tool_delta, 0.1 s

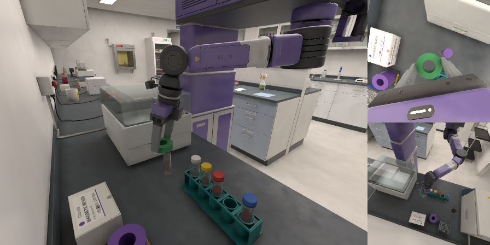R -72 265 488, -19 98 7, 37 1 93, 69. Camera 441, 0 37 93, 100 -1 0

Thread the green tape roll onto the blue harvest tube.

R449484488499500500490
